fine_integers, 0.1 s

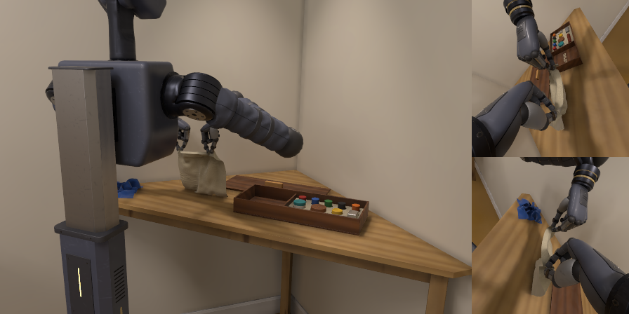R 478 -49 202, 0 0 -100, 27 96 0, 0, tips 15 40 123, 17 55 124, 7 45 63, -10 43 56, -22 42 51. L 487 88 199, 0 1 -100, -34 94 1, 0, tips 15 -40 123, 17 -54 124, 6 -45 63, -10 -43 56, -22 -42 51. Base. Camera -895 -743 550, 89 38 -24, 40 -92 1
47826,-4902,20236,-4273,-31123,-25,0,1455,4022,12273,1655,5484,12439,674,4507,6286,-1042,4309,5571,-2198,4197,5068,48708,8846,19863,-5362,30950,150,0,1516,-4049,12287,1660,-5403,12390,649,-4479,6295,-1012,-4306,5587,-2185,-4191,5111,0,0,0

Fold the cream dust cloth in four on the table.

48152,-4969,21922,-4136,-31140,-24,0,1730,5691,11587,1942,3859,11689,671,4510,6278,-1063,4341,5555,-2157,4194,5061,48811,8793,21649,-5484,30930,128,17,1717,-5732,11584,1912,-3809,11694,645,-4487,6297,-1025,-4336,5566,-2121,-4108,5165,0,0,2
